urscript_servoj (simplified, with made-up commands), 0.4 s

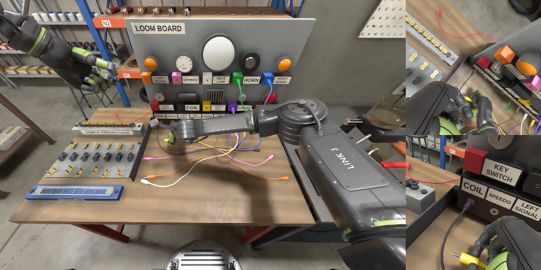R joints 88 4 -109 84 -134 47 -73, 525 149 41, -3 41 -91, 100 8 1, 1, tips 18 35 106, 19 56 108, 6 45 63, -10 43 56, -22 42 51. L joints 112 65 -82 101 -69 81 -65, 478 221 353, 9 -88 -46, -49 -44 75, 11, tips 18 -28 106, 17 -65 108, 7 -44 74, -10 -40 66, -22 -39 59. Torso joints 431. Base. Head 0 47. Camera 103 3 539, 68 0 -73, 0 -100 0
right: servoj([1.5290, 0.0764, -1.8966, 1.4640, -2.3383, 0.8172, -1.2720])
right: rq_move(253)
right: set_thumb([0.018, 0.035, 0.106])
right: set_index([0.019, 0.056, 0.108])
right: set_middle([0.006, 0.045, 0.063])
right: set_ring([-0.010, 0.043, 0.056])
right: set_little([-0.022, 0.042, 0.051])
left: servoj([1.9484, 1.1417, -1.4274, 1.7631, -1.2007, 1.4104, -1.1382])
left: rq_move(225)
left: set_thumb([0.018, -0.028, 0.106])
left: set_index([0.017, -0.065, 0.108])
left: set_middle([0.007, -0.044, 0.074])
left: set_ring([-0.010, -0.040, 0.066])
left: set_little([-0.022, -0.039, 0.059])
set_torso([0.431])
set_base([0.000, 0.000, 0.0000])
set_head([-0.0003, 0.8215])

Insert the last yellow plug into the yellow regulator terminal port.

right: servoj([1.5400, 0.1459, -1.8185, 1.6152, -2.4069, 1.0363, -0.9749])
right: rq_move(255)
right: set_thumb([0.019, 0.041, 0.104])
right: set_index([0.021, 0.049, 0.105])
right: set_middle([0.006, 0.046, 0.063])
right: set_ring([-0.011, 0.043, 0.056])
left: servoj([1.9481, 1.1422, -1.4275, 1.7623, -1.2008, 1.4105, -1.1391])
left: set_little([-0.021, -0.039, 0.060])
set_base([0.000, 0.000, -0.0001])
set_head([0.0019, 0.8215])
